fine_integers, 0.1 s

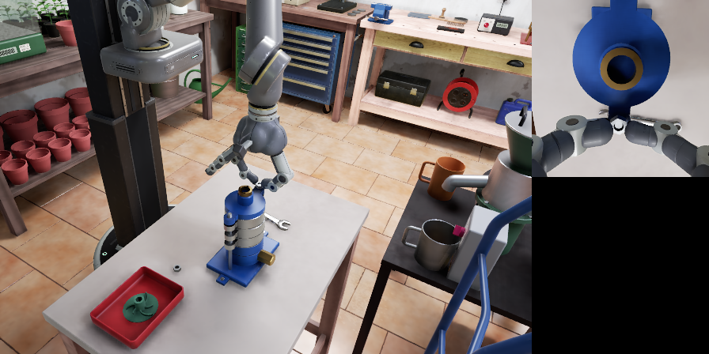R 594 -296 186, 0 0 -100, -99 11 0, 10, tips 0 -19 158, 30 119 162, 0 14 159, -30 120 161. Camera 889 -948 713, -32 75 -58, 90 42 5
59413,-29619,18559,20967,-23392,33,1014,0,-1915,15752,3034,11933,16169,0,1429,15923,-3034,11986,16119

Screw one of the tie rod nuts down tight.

59386,-29526,18450,15043,-27573,31,0,0,-1414,15549,3034,11731,16337,0,924,15749,-3034,11639,16411
